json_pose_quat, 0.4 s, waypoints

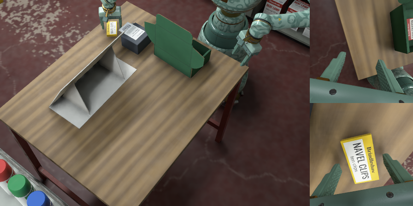R 590 -404 28, -2 -2 -100, 66 -75 0, 81. L 499 288 182, 20 -19 -96, -46 -88 8, 60. Base. Camera 1593 639 1459, -44 -33 -84, -61 80 1
{"right": {"position": [0.590, -0.404, 0.028], "rotation": [0.005, 0.936, 0.351, -0.011], "gripper": 0.081}, "left": {"position": [0.499, 0.288, 0.182], "rotation": [0.070, 0.963, -0.231, 0.118], "gripper": 0.060}, "base": [0.000, 0.000, 0.000]}

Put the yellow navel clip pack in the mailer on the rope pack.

{"right": {"position": [0.589, -0.404, 0.016], "rotation": [0.004, 0.936, 0.351, -0.008]}}
